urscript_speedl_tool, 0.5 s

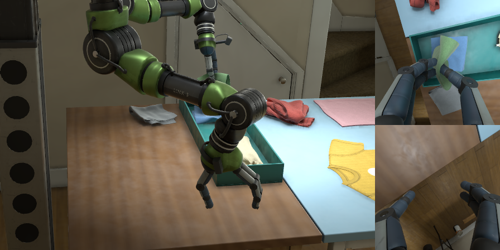R 123 666 1133, 27 96 5, 94 -25 -25, 90, tips 0 -54 146, 12 53 147, -12 53 146. L 107 635 1928, 20 98 9, -9 11 -99, 0, tips 0 9 146, 12 -8 147, -12 -8 146. Base. Camera 788, 1 39 92, 100 -4 0

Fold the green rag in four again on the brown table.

speedl(in_tool([0.000, 0.000, 0.000, 0.00, 0.00, 0.00]), a=5) # right
rq_move(73) # right
set_thumb([0.000, 0.000, 0.000]) # right
set_index([0.000, 0.000, 0.000]) # right
set_middle([0.000, 0.000, 0.000]) # right
speedl(in_tool([0.008, 0.022, -0.011, 0.06, 0.20, 0.61]), a=5) # left
rq_move(255) # left
set_thumb([0.000, 0.000, 0.000]) # left
set_index([0.000, 0.000, 0.000]) # left
set_middle([0.000, 0.000, 0.000]) # left
set_base([0.000, 0.000, 0.000])
